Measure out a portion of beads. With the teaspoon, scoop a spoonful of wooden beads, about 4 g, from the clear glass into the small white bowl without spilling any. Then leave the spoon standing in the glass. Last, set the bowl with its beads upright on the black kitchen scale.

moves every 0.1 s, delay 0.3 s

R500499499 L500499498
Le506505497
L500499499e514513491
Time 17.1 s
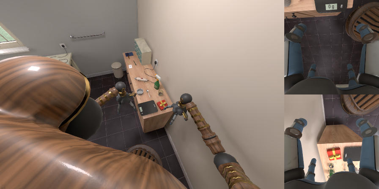C555 R582719343500600500415500552195t500390679i609500679m500609679r391500679e612655244 L458712366500600500585500448195t500610679i610500679m500390679r390500679e384647293

R501500498 Le519517488
Le520518488
L501499498e521517488
Le522516488
Le523515489
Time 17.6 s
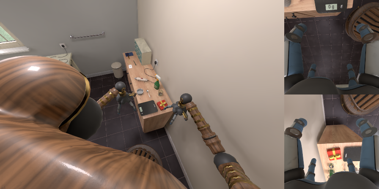C555 R582719343500600500415500552195t500390679i609500679m500609679r391500679e612655244 L458712366500600500585499448195t500610679i610500679m500390679r390500679e391654287

Le523514490
Le523514491
R500499498 Le523513491
Le523512492
Le523511493
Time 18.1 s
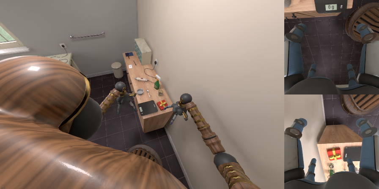C555 R581719344500600500415500552195t500390679i609500679m500609679r391500679e612655244 L458712366500600500585499448195t500610679i610500679m500390679r390500679e402662280

Le523511493
Le523510494
Le523509494
Le523508495
Le522507495
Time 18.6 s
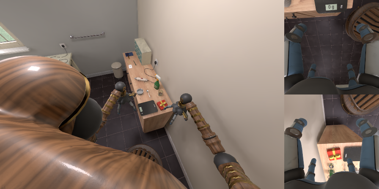C555 R581719343500600500415500552195t500390679i609500679m500609679r391500679e611655244 L458712366500600500585499448195t500610679i610500679m500390679r390500679e414667275

Le521507496
Le521506497
Le520506497
Le519505498
Le518504498
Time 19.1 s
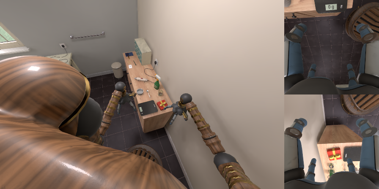C555 R581719343500600500415500552195t500390679i609500679m500609679r391500679e611655244 L458712366500600500585500448195t500610679i610500679m500390679r390500679e425671271

Le517503499
L501499499t500497500i497500500m500503500r503500500e516504500
L504500503500503500500t500492500i491500500m500509500r509500500e515504505
L508501509500506501500t500488500i488500500m500512500r512500500e516503510
L515502515501510501500t500490500i489500500m500511500r511500500e524503516
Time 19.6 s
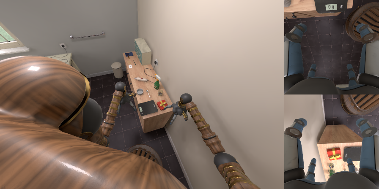C555 R581719343500600500415500552195t500390679i609500679m500609679r391500679e611655244 L458712366500600500585500448195t500609679i609500679m500391679r391500679e433673270

L521503522501514501500t500492500i489500500m500511500r511500500e533504521
L529504530501518501500t500495500i489500500m500511500r511500500
L535504536501522502500t500495500i489500500m500511500r511500500
L537505539502524502500t500494500i489500500m500511500r511500500
L539505540502525502500t500493500i489500500m500511500r511500500
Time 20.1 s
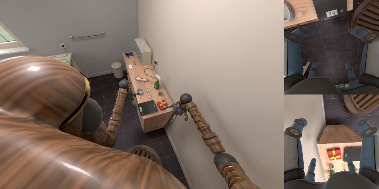C555 R581719344500600500415500552195t500390679i609500679m500609679r391500679e612655244 L468714377499600500571501429166t500594679i591500679m500409679r409500679e449675279

L538505540502525502500t500492500i489500500m500511500r512500500
L538505541502525502500t500491500i489500500m500511500r512500500
L538505541503525502500t500491500i488500500m500512500r512500500
L538505542503526502500t500491500i488500500m500512500r512500500
L538505542502526501500t500491500i488500500m500512500r512500500
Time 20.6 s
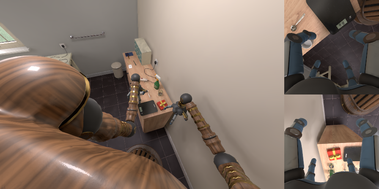C555 R581719343500600500415500552195t500390679i609500679m500609679r391500679e611655243 L488718400497600502530503405139t500583679i575500679m500425679r426500679e479669297

L538505541502525501500t500491500i488500500m500512500r512500500
L536505540503524501500t500489500i488500500m500512500r512500500
L534504538503523501500t500488500i488500500m500512500r512500500
L529503532502520501500t500488500i487500500m500513500r513500500
L523503525502516500500t500488500i487500500m500513500r513500500
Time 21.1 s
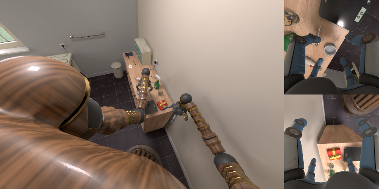C555 R581719343500600500415500552195t500390679i609500679m500609679r391500679e611655243 L509722423497600505481504402106t500569679i557500679m500443679r443500679e494658317

L516502517502511500500t500487500i487500500m500513500r513500500
L509501510502507500500t500487500i487500500m500513500r513500500
L504500504t500487500i487500500m500513500r513500500
L500499500501501499500t500487500i487500500m500513500r513500500
Lt500487499i487500499m500513499r512500499
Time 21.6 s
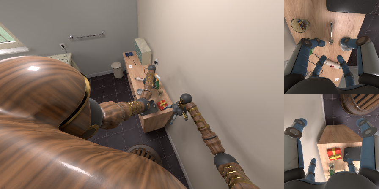C555 R581719343500600500415500552195t500390679i609500679m500609679r391500679e611655243 L521723436497600508455505411068t500549679i539500679m500461679r462500679e498649329

Lt500487499i493500499m500507499r507500499
L500499499t500487499i495500499m500505499r505500499
Lt500498499i496500498m500504498r504500498
Lt500492496i482500492m500518492r517500492
L500498498t500497500i499500500m500501500r500500501
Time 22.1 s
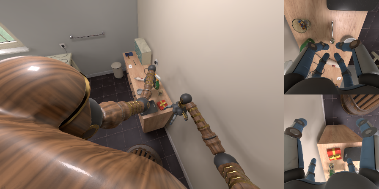C555 R581719343500600500415500552195t500390679i609500679m500609679r391500679e611655243 L521723437497600509454506411033t500528678i524500679m500476679r476500679e498649329

Lt500498502i503500502m500497502r497500502
Lt500500503
Lt500498499i498500499m500502499r503500498
Lt500489494i484500492m500516492r516500492
R500501499 L500501499t500499500i501500501m500499501r498500501
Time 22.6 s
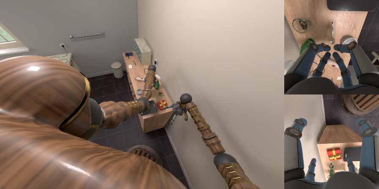C555 R581719343500600500415500552195t500390679i609500679m500609679r391500679e611655243 L522723437497600509454507411025t500524679i521500678m500479678r479500678e498649329

R500507499e500506503 L500506499i506500503m500494503e501504505
R499515499e501515503 L499514499e501513505
R499521499e501520502 L499521499e501518504
R500525499e499521502 L500525499e500518505
R500524499e499520502 L500524499e500517504
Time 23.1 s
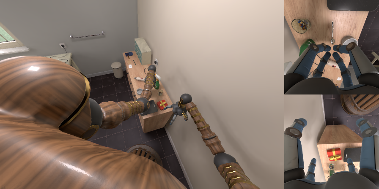C555 R581719343500600500415500552195t500390679i609500679m500609679r391500679e611655243 L522724437497600508454506411023t500522678i520500678m500479678r479500678e498649329

R500519499e501519502 L499519498e501517504
R500518499e501518502 L500517498e501517504
R500518498e501518502 L500518498e501516504
R499518499e501518502 L499518499e501516504
R500518499e501518503 L499518499e501516504
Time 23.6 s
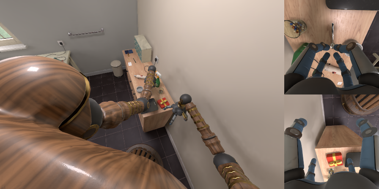C555 R581721343500600500415500552195t500390679i609500679m500609679r391500679e610655243 L522725437497600508454506411025t500522679i522500679m500478679r478500679e498649329

R500514499e502518503 L499514499e501516504
R500507499e502512503 L500506499e502511504
hold
hold
hold
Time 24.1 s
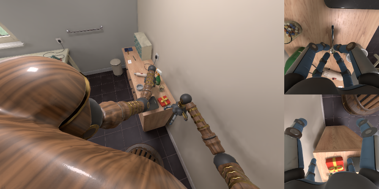C555 R581719343500600500415500552195t500390679i609500679m500609679r391500679e611655243 L521723437497600508454506411025t500522679i522500679m500478679r478500679e498649329

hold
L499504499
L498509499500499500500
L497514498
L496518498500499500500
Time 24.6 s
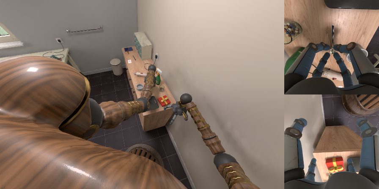C555 R581719343500600500415500552195t500390679i609500679m500609679r391500679e611655243 L522724437497600509454506411025t500522679i522500679m500478679r478500679e498649329

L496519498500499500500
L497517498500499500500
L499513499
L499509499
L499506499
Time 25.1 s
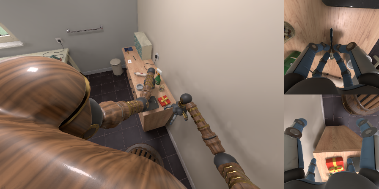C555 R581719343500600500415500552195t500390679i609500679m500609679r391500679e611655243 L520734437497600508456506410025t500522679i522500679m500478679r478500679e497649330

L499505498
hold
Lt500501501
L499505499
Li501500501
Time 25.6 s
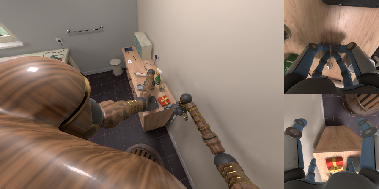C555 R581719343500600500415500552195t500390679i609500679m500609679r391500679e611655244 L520736437497600508456506410024t500521678i521500678m500478679r478500679e496648332

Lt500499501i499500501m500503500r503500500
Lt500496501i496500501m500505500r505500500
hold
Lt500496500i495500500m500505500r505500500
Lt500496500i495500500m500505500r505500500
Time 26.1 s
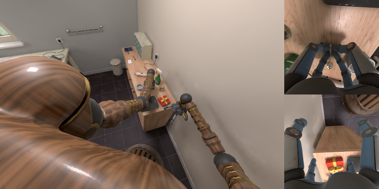C555 R581719344500600500415500552195t500390679i609500679m500609679r391500679e611655244 L520736437497600507456505410020t500520679i520500679m500480679r480500679e496648332

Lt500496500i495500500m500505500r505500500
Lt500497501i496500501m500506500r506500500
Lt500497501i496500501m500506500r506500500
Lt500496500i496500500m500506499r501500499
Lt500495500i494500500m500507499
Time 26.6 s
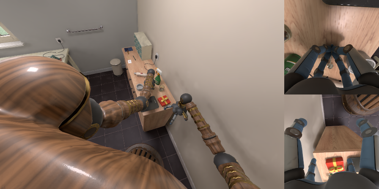C555 R581719343500600500415500552195t500390679i609500679m500609679r391500679e611655244 L520736437497600508456506410007t500513678i512500679m500486680r486500680e496648332

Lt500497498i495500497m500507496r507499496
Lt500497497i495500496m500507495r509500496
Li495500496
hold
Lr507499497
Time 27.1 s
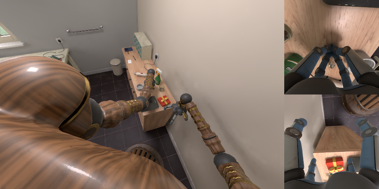C555 R581719344500600500415500552195t500390679i609500679m500609679r391500679e611655244 L520736438497600508456506410003t500512679i511500680m500489680r488500679e496648332

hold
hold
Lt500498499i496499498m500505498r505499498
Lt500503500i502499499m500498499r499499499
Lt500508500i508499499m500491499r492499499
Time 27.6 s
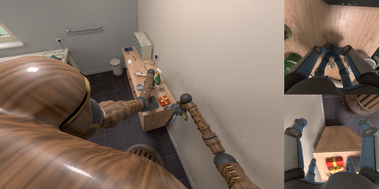C555 R581719343500600500415500552195t500390679i609500679m500609679r391500679e611655244 L520736438497600508456506410004t500512679i511501679m500489679r489501679e496648332

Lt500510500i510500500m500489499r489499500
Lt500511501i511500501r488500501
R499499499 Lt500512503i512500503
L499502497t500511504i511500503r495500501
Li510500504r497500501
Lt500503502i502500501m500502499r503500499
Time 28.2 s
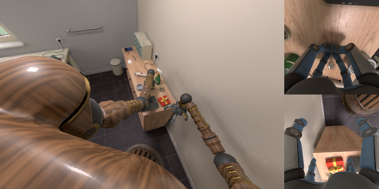C555 R581719343500600500415500552195t500390679i609500679m500609679r391500679e611655243 L520737437497600508456506410019t500518676i517500676m500479678r479500678e496648331

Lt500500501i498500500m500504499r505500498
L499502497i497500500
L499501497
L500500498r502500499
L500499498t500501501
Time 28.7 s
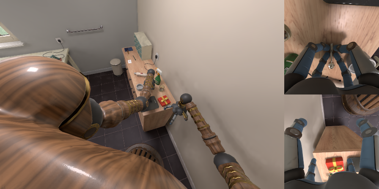C555 R581719343500600500415500552195t500390679i609500679m500609679r391500679e611655243 L520736437497600508456506410020t500520677i521500677m500480678r479500678e496648332

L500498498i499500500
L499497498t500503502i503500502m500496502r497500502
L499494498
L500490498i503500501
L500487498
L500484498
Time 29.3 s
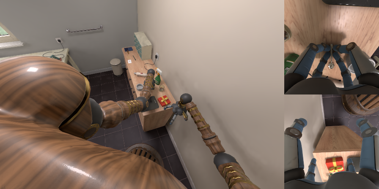C555 R581719343500600500415500552195t500390679i609500679m500609679r391500679e611655243 L520736437497600508456506410022t500522678i520500678m500480678r480500678e496649330

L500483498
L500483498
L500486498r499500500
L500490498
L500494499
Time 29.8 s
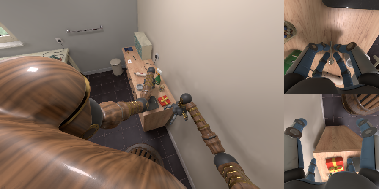C555 R581719343500600500415500552195t500390679i609500679m500609679r391500679e611655243 L520728436497600508456506410025t500523679i522500679m500478679r479500679e497650329

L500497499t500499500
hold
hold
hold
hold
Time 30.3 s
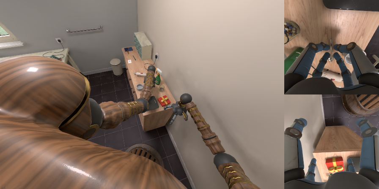C555 R581719343500600500415500552195t500390679i609500679m500609679r391500679e611655243 L520724436497600508456506410024t500522679i522500679m500478679r478500679e497650328

L499499499
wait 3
L498499502
L497498506
L496498511500501500500
L494498516
L492498518501501500500
L493498517
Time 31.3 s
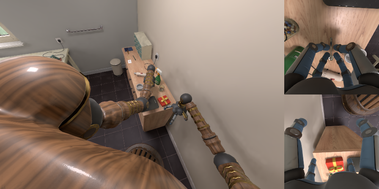C555 R581719343500600500415500552195t500390679i609500679m500609679r391500679e611655243 L519724439497600508456506411024t500522679i522500679m500478679r478500679e497648332

L495499513500501500500
L497498508
L498498502
L499498500
hold
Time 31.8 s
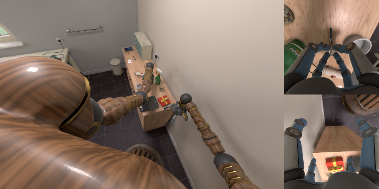C555 R581719343500600500415500552195t500390679i609500679m500609679r391500679e611655243 L516724447497600508454505411024t500522679i522500679m500478679r478500679e496642340

hold
L500503499
L499507500
L498512501500499500500
L498517501500498500500
L499517500
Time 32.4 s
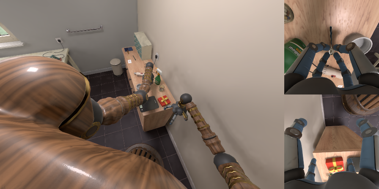C555 R581719343500600500415500552195t500390679i609500679m500609679r391500679e611655243 L516725448497600508454506411024t500522679i522500679m500478679r478500679e496641341

L499514500
L499511500
L500508499
L500505498
L499503498
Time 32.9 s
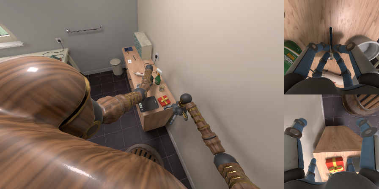C555 R581719343500600500415500552195t500390679i609500679m500609679r391500679e611655243 L515734449497600507456505410024t500522679i522500679m500478679r478500679e494638345

Lt500501500
L499503498m499500499
hold
Lt500502501
Lt500499501i499500501m499502500r502500500
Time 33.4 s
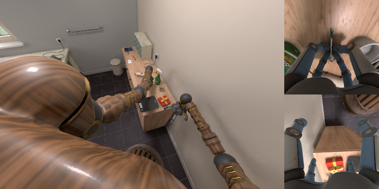C555 R581719343500600500415500552195t500390679i609500679m500609679r391500679e611655243 L515736450497600508456505410024t500521678i522500678m500478679r478500679e494638346

Lt500497501i496500501m500504501r504500501
Lt500496500r504500500
Lt500495500i495500500m500505500r506499500
L499503498t500495500i495500500m500507499r507499499
Li495500500m500507499
Lt500502500i501500500m500504499r506500499
Lt500500499i499500500r501500500
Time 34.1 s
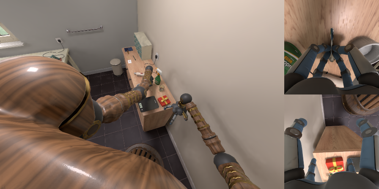C555 R581719343500600500415500552195t500390679i609500679m500609679r391500679e611655243 L516736450497600507456505410014t500516679i516500679m500483679r483500679e493638346

Lt500496498i495500497m499506496r505500497
Lt500496499m499505497r504499497
Li495500498
Li495501498
hold
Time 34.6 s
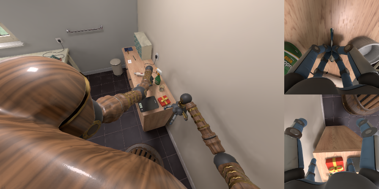C555 R581719343500600500415500552195t500390679i609500679m500609679r391500679e611655243 L516736450497600507456505410010t500515678i515499678m501485679r486501679e494638346

hold
L498500499
L498497499
L499492498
L500487497i495503498
L500486498r504498498
L500488498
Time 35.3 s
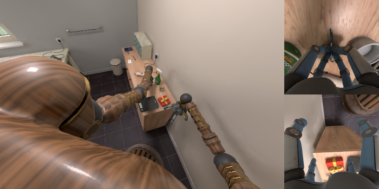C555 R581719343500600500415500552195t500390679i609500679m500609679r391500679e611655243 L515735449497600508456505410010t500515679i515499679m501485679r486501678e494638345

L500493499
L500497499
hold
hold
L499495498
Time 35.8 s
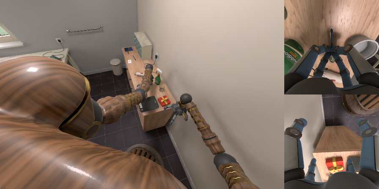C555 R581719343500600500415500552195t500390679i609500679m500609679r391500679e611655243 L515731449497600508456506410010t500515679i515500679m501485679r486501678e494640343

L499492498
L499488497500501500500
L498485497499503501500
L496484497498507502500
L495485496497511502500e503494505
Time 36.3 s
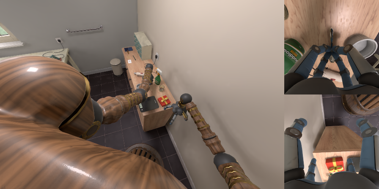C555 R581719343500600500415500552195t500390679i609500679m500609679r391500679e611655243 L515728449497600508456506411010t500515679i515500679m501485679r486501678e495640342

L492488496496515503500
L490490496495519504500
L487492496494521504500
L487495495494523504500
L487496495494524505500t500496498i494502497m499503499r503498499
